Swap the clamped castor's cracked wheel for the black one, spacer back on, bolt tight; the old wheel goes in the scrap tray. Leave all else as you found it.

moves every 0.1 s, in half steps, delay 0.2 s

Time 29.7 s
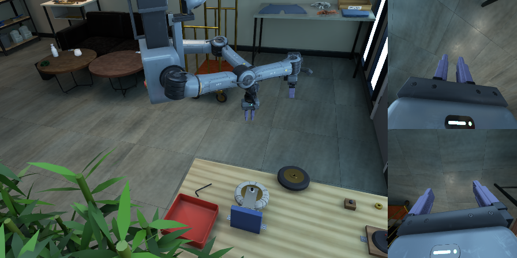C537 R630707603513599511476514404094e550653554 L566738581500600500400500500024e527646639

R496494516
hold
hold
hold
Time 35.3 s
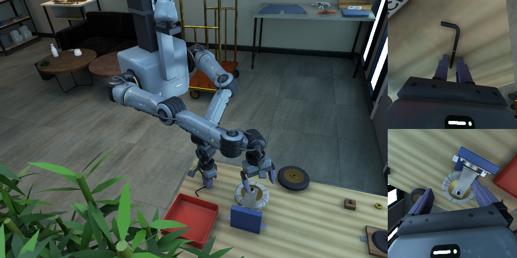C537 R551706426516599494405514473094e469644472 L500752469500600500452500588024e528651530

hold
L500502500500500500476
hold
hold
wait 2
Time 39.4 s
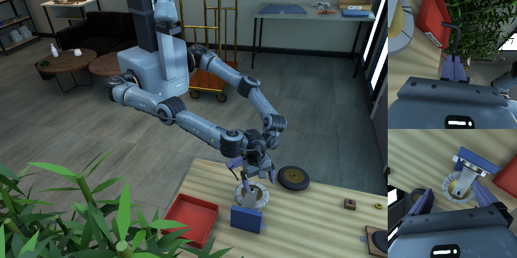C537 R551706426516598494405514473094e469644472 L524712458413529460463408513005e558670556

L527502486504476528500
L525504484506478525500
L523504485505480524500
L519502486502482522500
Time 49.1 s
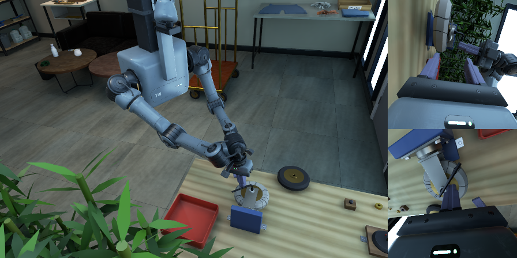C537 R537721440516598494414517549000e465691489 L534725464500500400500400500060e518727608

R575498500 L521524479
R565500535 L512518484
R546500563 L507510488
R513500580
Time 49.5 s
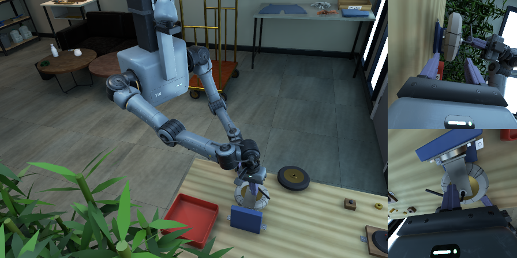C537 R550720430516599495414517549000e467673477 L541734461500499400500400501060e521726604

R481500577
R449502553
R426502524
R423502487
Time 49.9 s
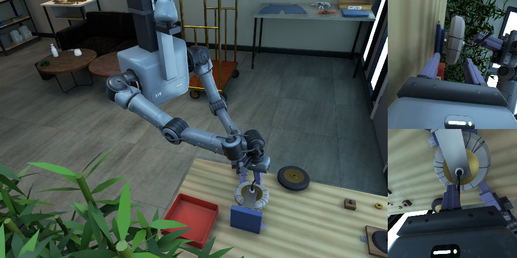C537 R554720445517598494414517549000e469681486 L542735460500500400500400500060e521726602

R433502457
R463500432
R495500422
R534498431
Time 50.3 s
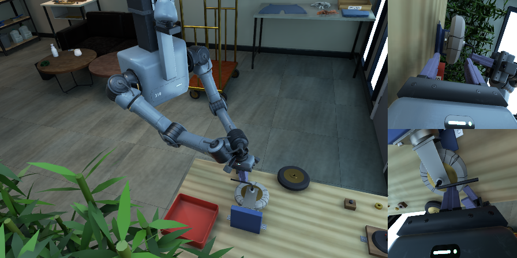C537 R539720444517598494415518549000e466693495 L542735460500500400500400500060e521726602

R559498453
R573498485
R574498516
R557500550
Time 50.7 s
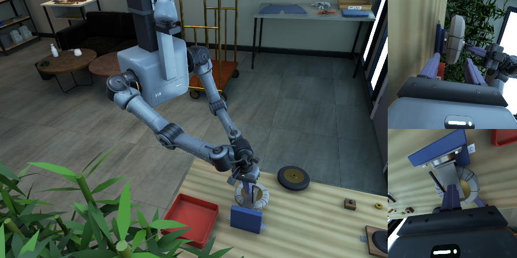C537 R544720430516599495414517549000e465680479 L542735459500500400500400500060e521726602

R532500572
R497502580
R464500569
R437502540
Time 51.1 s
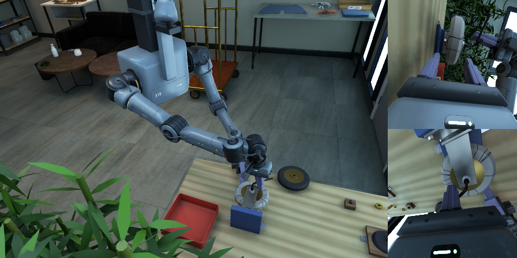C537 R555720436516599494414517549000e470674481 L542735459500500400500400500060e521726602

R423502506
R426502470
R445502443
R480500427
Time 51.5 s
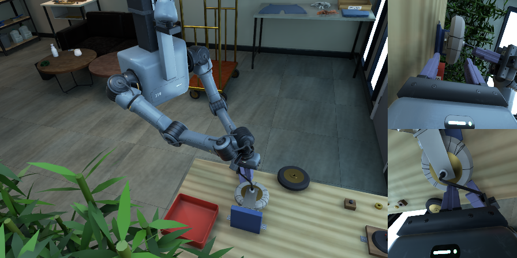C537 R544720448517598494415518549000e468691494 L542735460500500400500400500060e521726602

R514498423
R547496440
R567498465
R573500501
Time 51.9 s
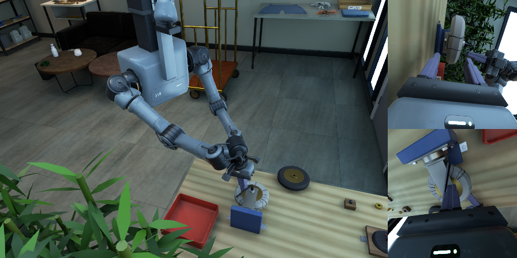C537 R539720434516598494414517549000e465687485 L542735460500500400500400500060e521726602

R568500532
R546500563
R517500578
R481502575
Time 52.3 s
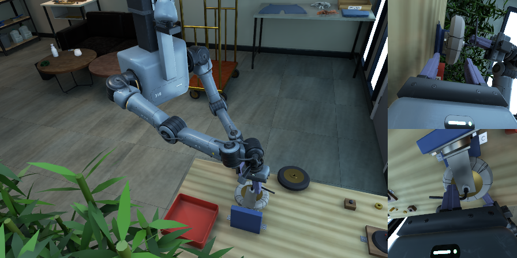C537 R553720432516599495414517549000e469670477 L542735459500500400500400500060e521726602

R448500557
R427502522
R422502490
R434502455
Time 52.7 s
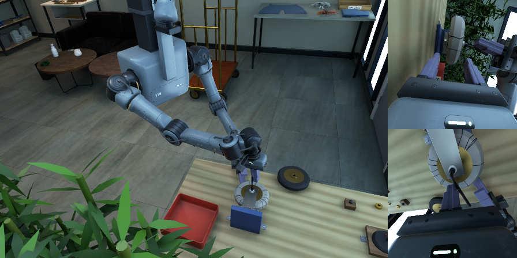C537 R551720448517598494414518549000e469685489 L542735460500500400500400500060e521726602

R461500432
R498498423
R531498428
R557498454e500422429
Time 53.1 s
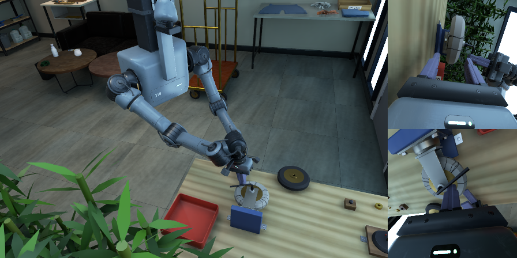C537 R537720440517598494415517549000e466691492 L542735460500500400500400500060e521726602

R574498482e517412457
R572500518
R558500547
R531500570
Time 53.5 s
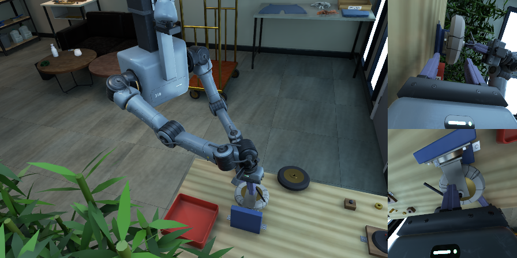C537 R548720430516599495414516549000e466675477 L542735459500500400500400500060e521726602

R501500579
R464502567
R438500544
R425502506
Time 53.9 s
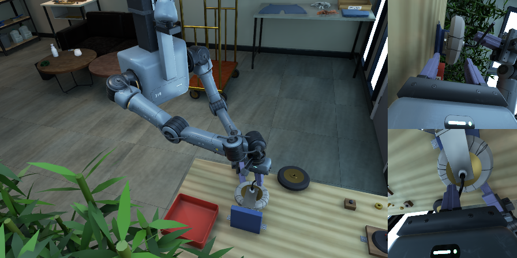C537 R555720443517598494414517549000e470678484 L542735459500500400500400500060e521726602

R426502474
R444502452e484524501
R470500448
R486500467
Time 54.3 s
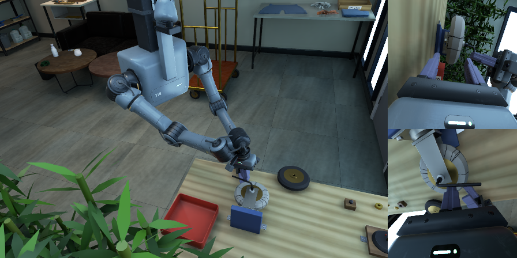C537 R540720446517598494415518549000e467692495 L542735460500500400500400500060e521726602

hold
hold
hold
R502500487
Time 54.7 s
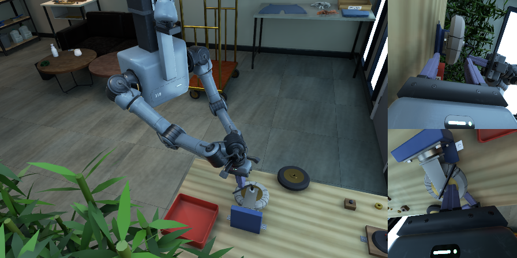C537 R536720439517598494414517549000e465693492 L542735459500500400500400500060e521726602

R502500479
R501498483
hold
hold
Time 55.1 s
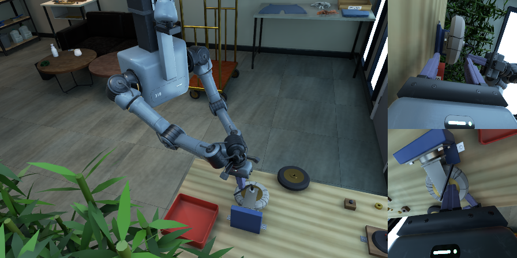C537 R536720436516598494414517549000e465692490 L542735460500500400500400500060e521726602

hold
R499486502500500500528 L501500496
R499472504501502502500 L501500489
R506468507503510503500 L501500481
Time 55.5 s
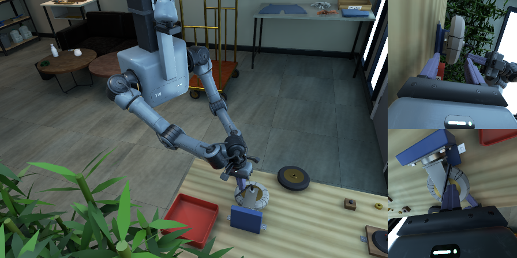C537 R536720436517598494414517549000e465691489 L542735460500500400500400500060e521726602

R516474506504520507500 L499500475
R525486505505526509500 L498500467
R526496505505530511500 L501500462
R528500504507532510500 L500498465
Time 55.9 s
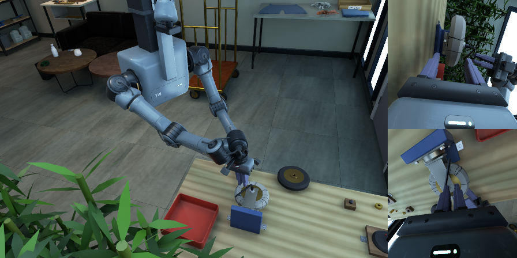C537 R538714437513599495418514556019e467688489 L542735456500500400500400500060e521726598

R528502504507532510500 L500498473
R526510505507530510500 L501500481
R520522504504524507500 L501502489
R511538501501512504500
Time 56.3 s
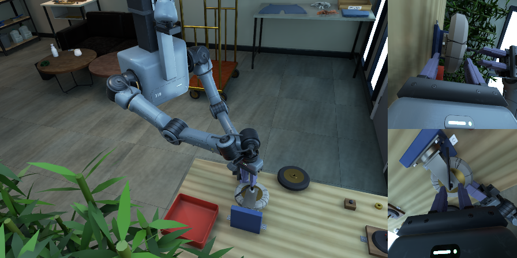C537 R544714438504600498433504574028e470679484 L542735448500499400500400501060e522724591

R504550501501504502500 L498500499501498502500
R501542502
R500526500 L500500500500500500500
R500512500
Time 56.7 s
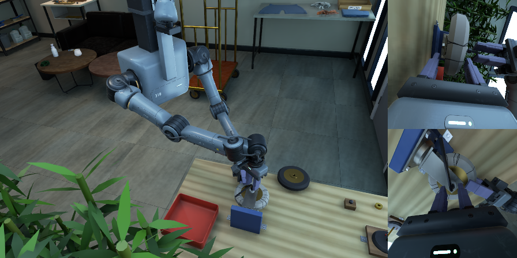C537 R547720439500600500441500581028e470673482 L542735447501500400500400500060e522724589

hold
R500500500
R500500500500500500472 L500500500500500500460
L500500500500500500460
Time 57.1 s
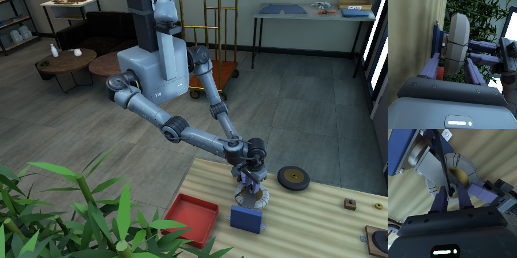C537 R547725439500600500442500581028e470675482 L542735447501500400500400500060e522724589

L500500500500500500460
hold
L500500500500500500460
R500500500 L500500500500500500460
L500500500500500500490
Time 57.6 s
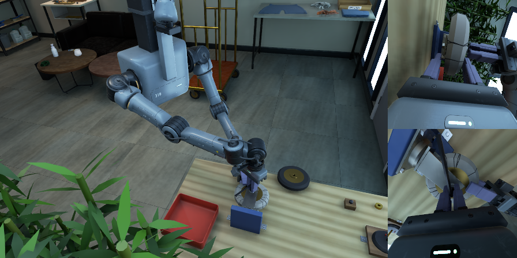C537 R547725439500600500442500581011e470675482 L542735447501500400500400500045e522724589

L500500500500500500490
L500500500500500500490
R500496500
R500494500
R500494500
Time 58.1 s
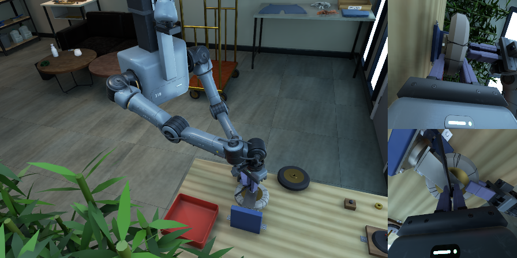C537 R547725439500600500442500581011e470675482 L542735447501500400500400500038e522724589

hold
hold
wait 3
R500488500
R500476500
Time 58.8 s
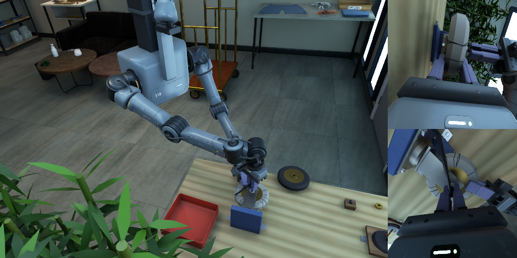C537 R547724439500600500442500581011e470674482 L542735447501500400500400500038e522724589

R500464500
R500458500
R500460500
R500472500
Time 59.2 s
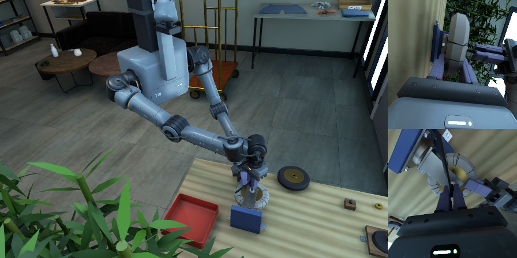C537 R547720439500600500442500581011e471674482 L542735447501500400500400500038e522724589

R500486500
R500494500
hold
hold
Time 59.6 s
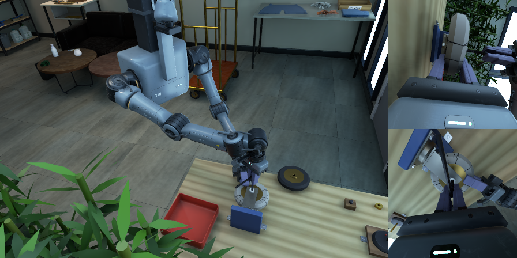C537 R547713439500600500442500581011e471672482 L542735447501500400500400500038e522724589

hold
hold
Le529490506
Le551482510
Le554480507
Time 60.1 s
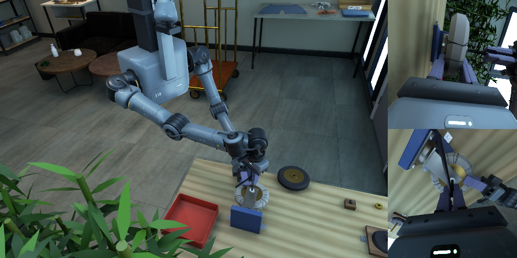C537 R547713439500600500442500581011e471672482 L542735447501500400500400500038e522724589

Le551478503
Le550474500
Le549472496
Le546472494
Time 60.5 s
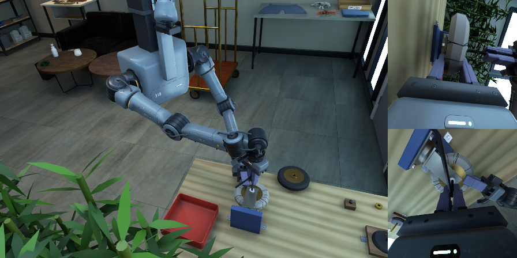C537 R547713439500600500442500581011e471672482 L542735447501500400500400500038e533720591

Le543470491
Le542468487
Le539466484
Le537466483
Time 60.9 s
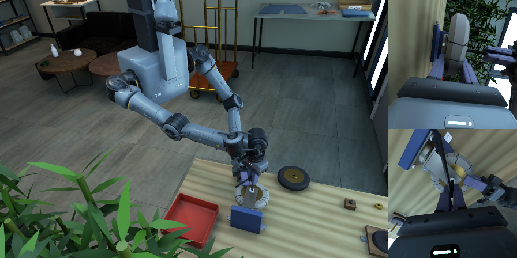C537 R547713439500600500442500581011e471672482 L542735447501500400500400500038e543714590

Le534464480
L498500501e525472484
L495500506e513486496
L489500514e505498509
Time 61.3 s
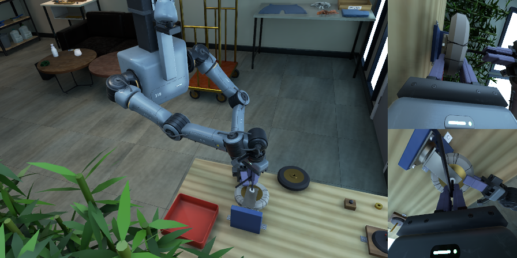C537 R547713439500600500442500581011e471672482 L542735447501500400500400500038e551706586

L480498525
L469498536
L461498545
L457498551
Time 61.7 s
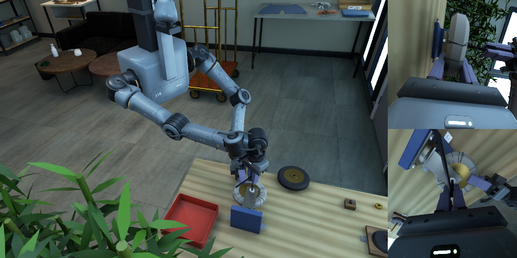C537 R547713439500600500442500581011e471671482 L539735451501500400500400500038e552705587

L455498553
L456492547502500501500
L454480535505498503500
L452468514506496505500
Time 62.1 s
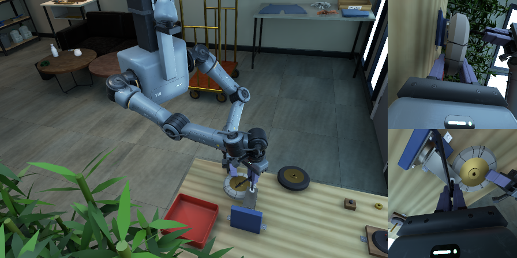C537 R547713439500600500442500581011e471671482 L530735462501501400500400499038e553707596

L447456491508496506500e497502482
L440454468512494507500e489504457
L436454446513494509500e475510437
L432462435511496507500e461512424
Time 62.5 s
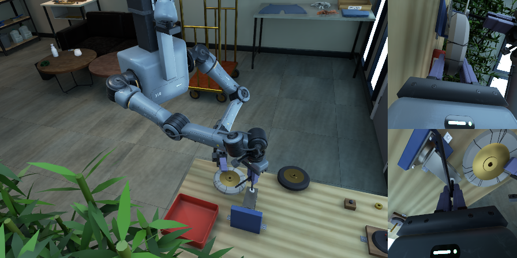C537 R547713439500600500442500581011e471672482 L520730465504509400504400491038e553707599

L431468431508496506500e454510418
L431474431508496506500
L432480426508494506500
L431484424510494505500
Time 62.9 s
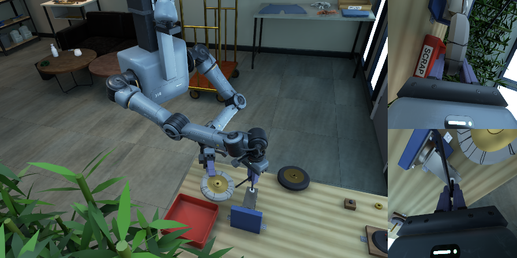C537 R547713439500600500442500581011e471671482 L503722450508521403512403480038e546709583

L432492426511496507500
L435502430511494507500
L438516431512494507500e423480425
L444524437515494508500e430474433
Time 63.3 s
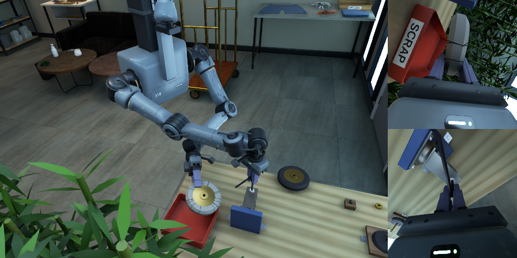C537 R547713439500600500442500581011e471672482 L488720434510531406519406471038e530709565

L458532450514494506500e437478450
L472534469510494505500e448488467
L485528484506496505500e468494483
L494518493502498501500
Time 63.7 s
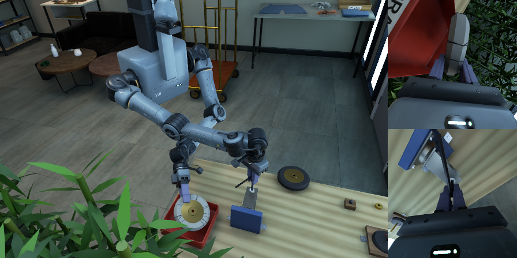C537 R547713439500600500442500581011e471671482 L477726421513543411526412461038e514705551

L499506496
hold
hold
hold
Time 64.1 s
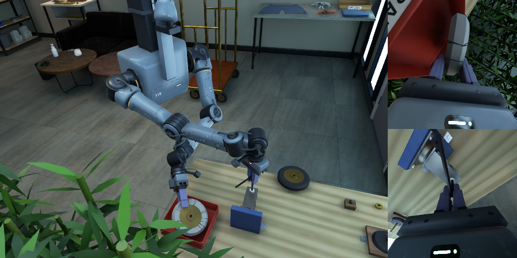C537 R547713439500600500442500581011e471671482 L475730420513546412528413458038e509704548

hold
hold
L503496497
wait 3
L501500498
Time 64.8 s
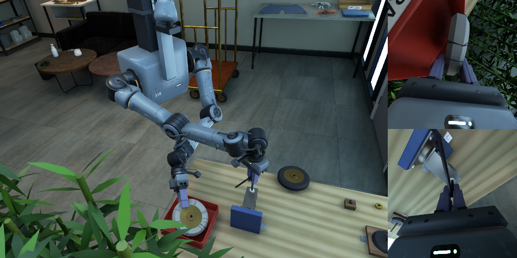C537 R547713439500600500442500581011e471671482 L476730420513546412528413459038e509704548

L503506495
L504512493
L506516492
L505514494
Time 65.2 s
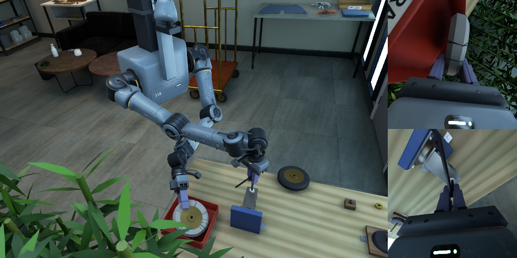C537 R547713439500600500442500581011e471671482 L476731419513546412528413459038e509704548

L503512495500500500540
L501504496500500500540
L501498498500500500540
L502498499499500498540
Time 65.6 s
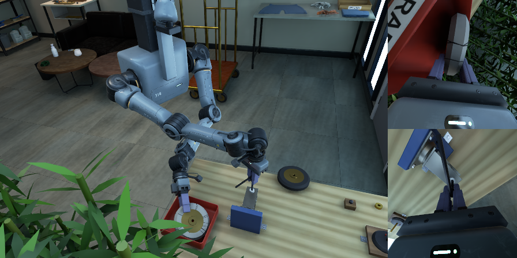C537 R547713439500600500442500581011e471671482 L477735418513547413528414458038e508704548

L500500500499500498539
hold
hold
hold
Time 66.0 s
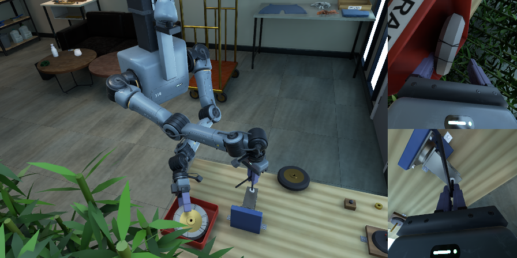C537 R547713439500600500442500581011e471671482 L477734418513547413528413458078e508704547

hold
hold
L502500499501500502500
L501502496506500505500
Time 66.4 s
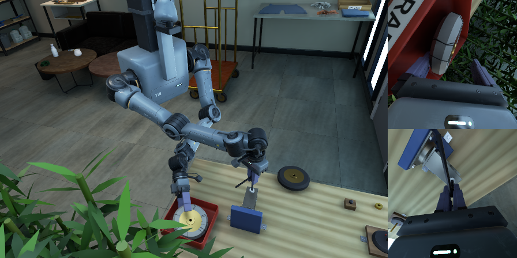C537 R547713439500600500442500581011e471671482 L477734418513546412528413458094e508704547

L502504493511502509500
L501506489517504514500e497490489
L502514491522504518500e499484484
L500516500523504520500e500486487
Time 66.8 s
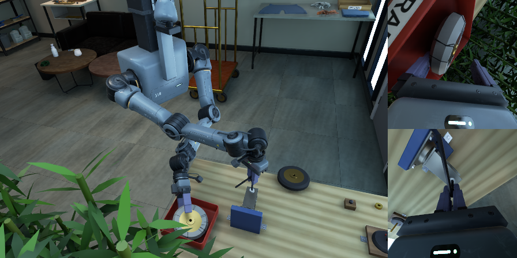C537 R547713439500600500442500581011e471671482 L477735417510552415532418453094e507703547

L499520511523504520500e502492493
L497520524523504520500e506496498
L497514530523504520500e509498502
L497508526518502518500e504498499
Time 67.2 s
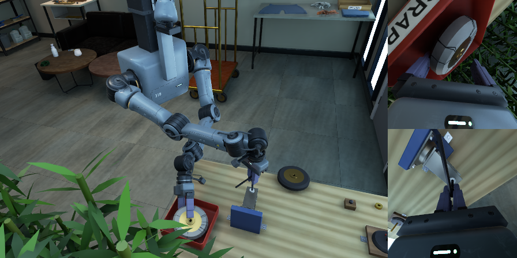C537 R547713439500600500442500581011e471672482 L477740418499567425541432439094e507701544

L498504515512502513500e501496498
L498502507508502506500
L499502502
hold
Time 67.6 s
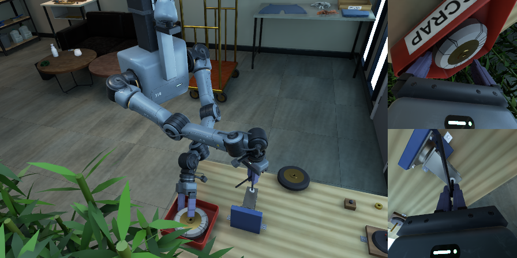C537 R547713439500600500442500581011e471671482 L476741423490574434547445431094e508700544

hold
hold
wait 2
L499500502
hold
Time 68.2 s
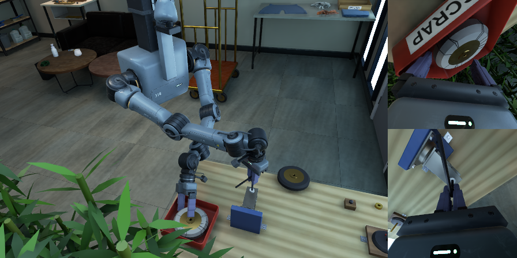C537 R547713439500600500442500581011e471671482 L476742423490575435547446430094e508700544

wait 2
L501498502
L501496504
L503488510498500501500
L503480516496500501500
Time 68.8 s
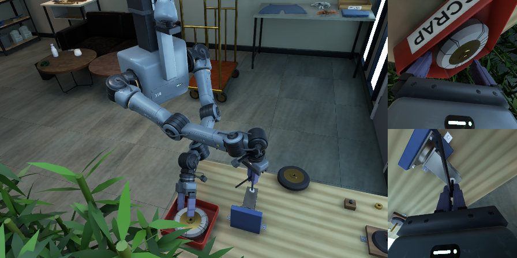C537 R547713439500600500442500581011e471671482 L476741423490575435547446430094e508700544

L504472520490500503500
L504466522484500503500
L505462524476500503500
L506460525470500505470
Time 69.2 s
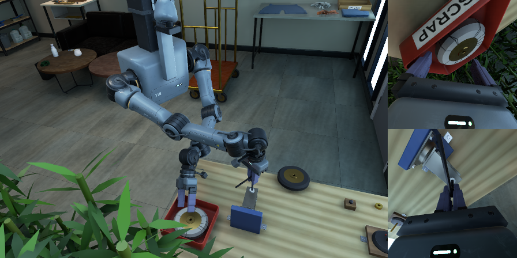C537 R547713439500600500442500581011e471671482 L476737426489572432547443432094e510704548

L515466535471500502500
L526470544473500502500
L539482555479502498500
L552492564486502494500
